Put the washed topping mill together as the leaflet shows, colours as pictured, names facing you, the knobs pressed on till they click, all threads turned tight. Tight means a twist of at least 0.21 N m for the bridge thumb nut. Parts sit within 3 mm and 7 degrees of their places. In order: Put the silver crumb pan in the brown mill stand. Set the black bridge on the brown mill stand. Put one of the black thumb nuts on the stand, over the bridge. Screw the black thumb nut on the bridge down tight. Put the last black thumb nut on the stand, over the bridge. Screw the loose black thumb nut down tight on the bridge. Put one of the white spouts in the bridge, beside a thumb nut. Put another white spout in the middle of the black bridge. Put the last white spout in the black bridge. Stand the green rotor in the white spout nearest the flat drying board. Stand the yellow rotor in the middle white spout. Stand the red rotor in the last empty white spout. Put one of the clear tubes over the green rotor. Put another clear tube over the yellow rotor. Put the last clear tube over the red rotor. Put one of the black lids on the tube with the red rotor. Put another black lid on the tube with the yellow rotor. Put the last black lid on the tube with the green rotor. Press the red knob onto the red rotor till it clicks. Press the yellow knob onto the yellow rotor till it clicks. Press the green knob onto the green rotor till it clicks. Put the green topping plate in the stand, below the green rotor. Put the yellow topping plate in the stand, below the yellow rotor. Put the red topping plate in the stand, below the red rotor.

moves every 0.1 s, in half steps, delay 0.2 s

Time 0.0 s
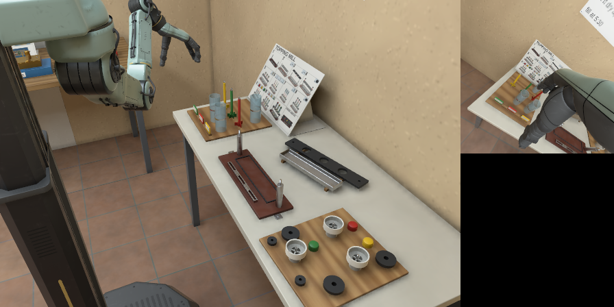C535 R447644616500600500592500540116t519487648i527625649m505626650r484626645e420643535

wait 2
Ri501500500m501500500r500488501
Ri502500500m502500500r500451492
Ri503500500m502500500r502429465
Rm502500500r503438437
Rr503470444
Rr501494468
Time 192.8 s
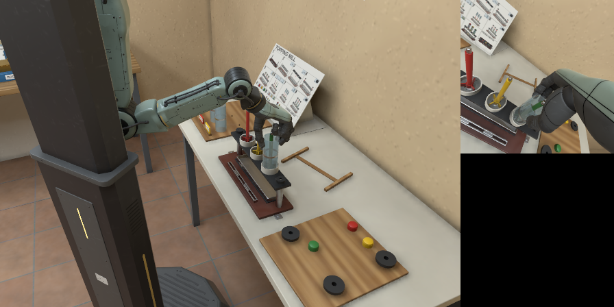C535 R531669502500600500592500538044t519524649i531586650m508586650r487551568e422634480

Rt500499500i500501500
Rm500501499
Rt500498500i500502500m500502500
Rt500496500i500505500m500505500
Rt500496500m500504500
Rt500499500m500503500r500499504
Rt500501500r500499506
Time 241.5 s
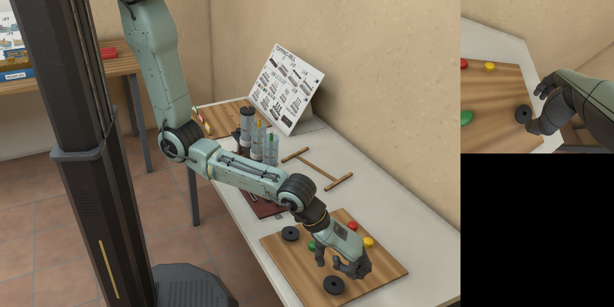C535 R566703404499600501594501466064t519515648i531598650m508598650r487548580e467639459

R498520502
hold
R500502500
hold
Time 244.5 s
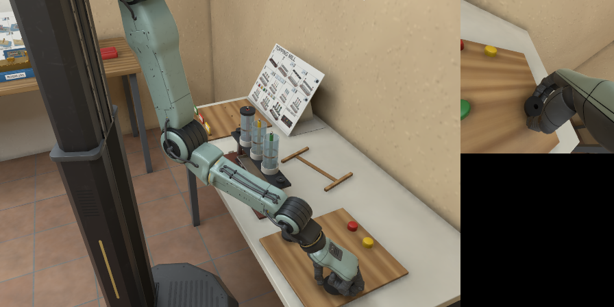C535 R566719404500600500594500465048t519522649i531589650m508588650r487549569e468638458

R493420519502494500500
R488412535502488500500r499502499
R482414550500482502500
R478420561500476502500
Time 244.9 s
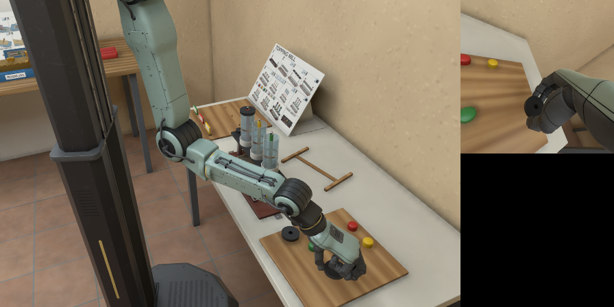C535 R565703407501600500595499468048t519522649i531589650m508588650r487550568e465639461

R474428571502474502500
R473436579502472500500
R472442584502468500500
R469448588502468502500
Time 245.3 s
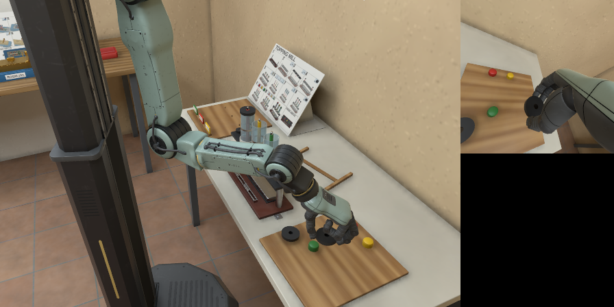C535 R560686421500600499599499485048t519522649i531589650m508588650r486552567e458640466

R467452590502468502500
R467456590504466501500
R468456592504466501500
R466458592502466502500
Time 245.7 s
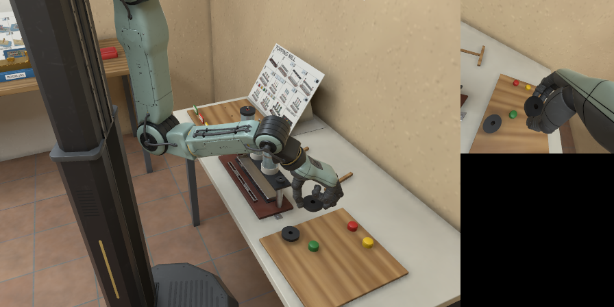C535 R553674440501600499600500509048t519522649i531589650m508588650r486552567e450640471

R466458592502466502500
R466460592504466501500
R468458594504464501500
R466458594502464502500
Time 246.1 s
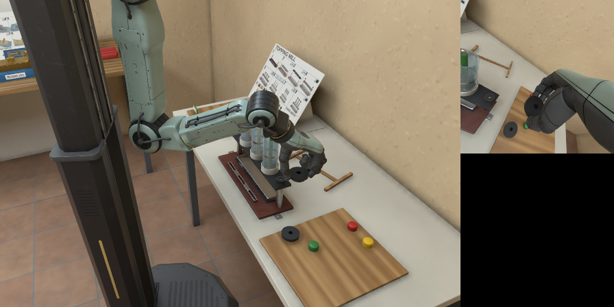C535 R546665460500600499594500533048t519522649i531589650m508588650r486552567e444640473

R466458592502466502500
R468458592502466500500
R468458594504466501500
R466458594504466503500
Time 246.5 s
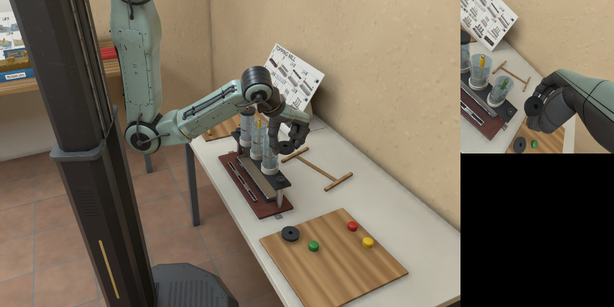C535 R539657478500600499584500554048t519522649i531589650m508588650r486552567e441640471

R466458594502466502500
R468460594502466500500
R468464594504466501500
R466478596504464503500
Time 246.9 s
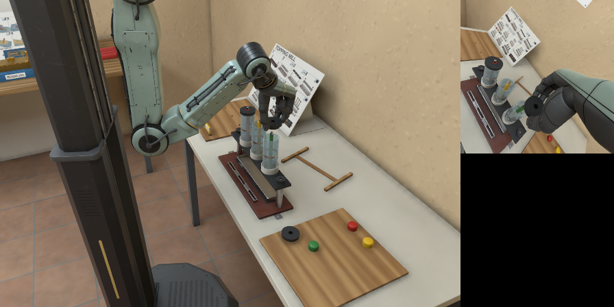C535 R531647500500600498566501575048t519522649i531589650m508588650r486552567e445640469

R466496592502466502500
R477524565502476500500
R488548536504486501500t503519496
R494550513
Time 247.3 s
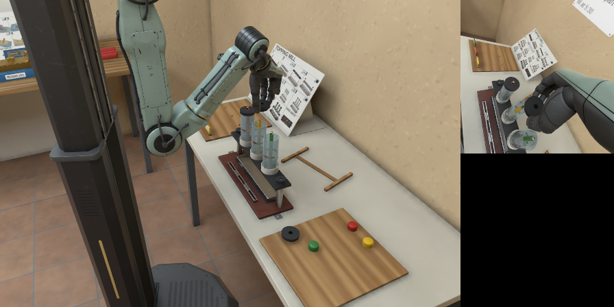C535 R524644520501600498545501589048t519522649i531589650m508588650r486552567e451640469

R497538504
R502520500
hold
hold
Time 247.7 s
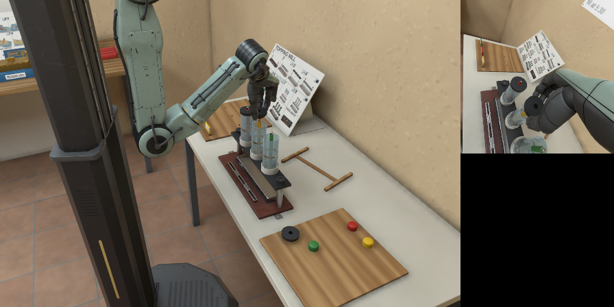C535 R522652523500600500542500591048t520522648i531589650m508588650r486552567e446640467

hold
hold
hold
hold
hold
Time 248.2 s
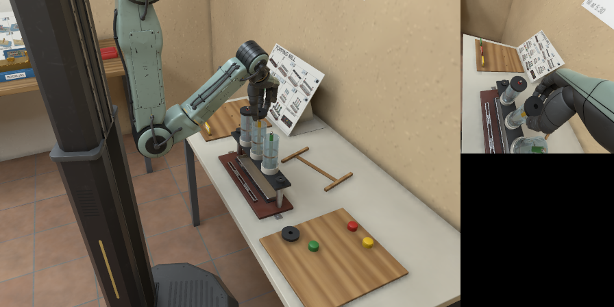C535 R523653523500600500542500591048t520522648i531589650m508588650r486552567e446640467

R502504498502500498500
R503506496
R501508496502500498500
R502508498
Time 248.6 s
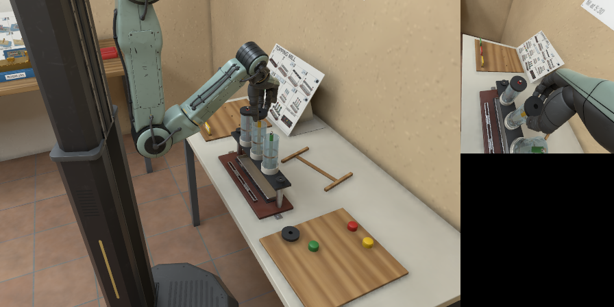C535 R523654523501600501542499591048t520522648i531589650m508588650r486552567e445640467

R500510500
R500510500
R500510500
R500508500
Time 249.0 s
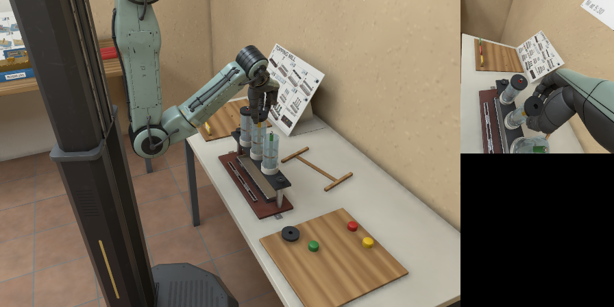C535 R523656522501600502542498591048t520522648i531589650m508588650r486552567e443640466

R500506500
R500504500
R500504500
R500504500
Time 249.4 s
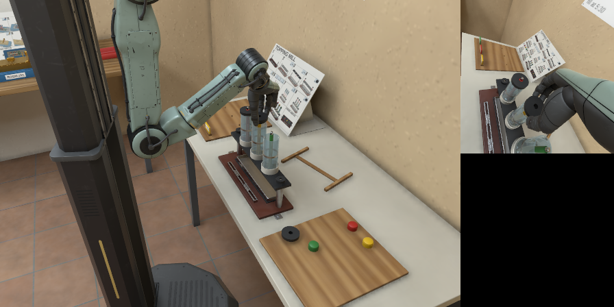C535 R523657522501600502542498591048t520522648i531589650m508588650r486552567e442640466

R500506500t501518497
R500506500500500502500
R502508502495500507500
R504508503490500511500
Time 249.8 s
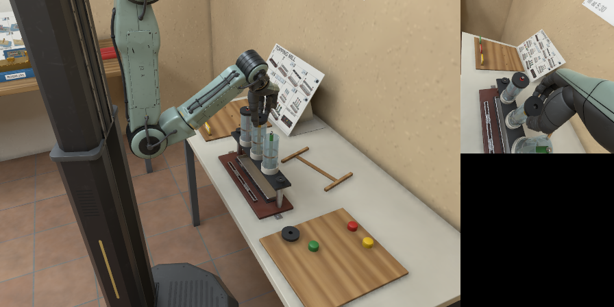C535 R523658522501600502542498591048t520522648i531589650m508588650r486552567e442640466

R502508502492500509500
R500508502
R500506502
R502502502
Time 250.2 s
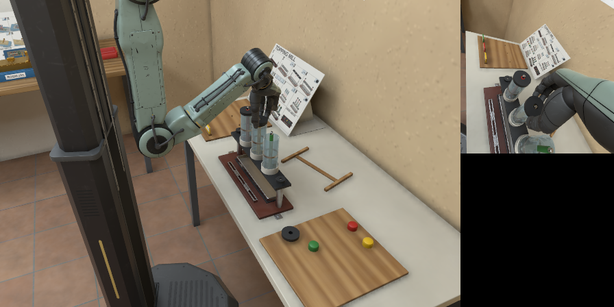C535 R523660523495600497542505591048t519522648i531589650m508588650r486552567e446640467

R502502500503500496500
R498504498505500493500
R496504497505500493500
R496504497503500494500
